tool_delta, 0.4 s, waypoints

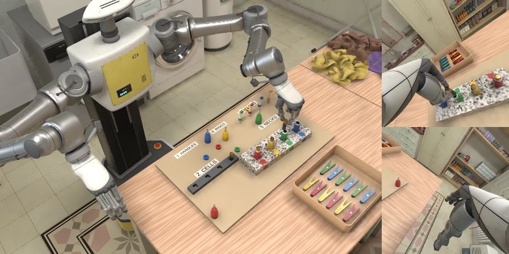R -277 826 516, 0 100 0, 64 0 -76, 104, tips 9 -10 133, 25 112 135, 7 113 135, -11 113 131. L 293 921 873, 1 100 -2, -71 2 71, 2, tips 16 -36 134, 17 -62 135, 7 -49 68, -11 -46 60. Base. Camera 1076, -4 73 68, 100 6 0

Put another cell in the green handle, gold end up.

R499500500 L494498511500500500498t501489496i502511496m500500500r500500500 B500500500
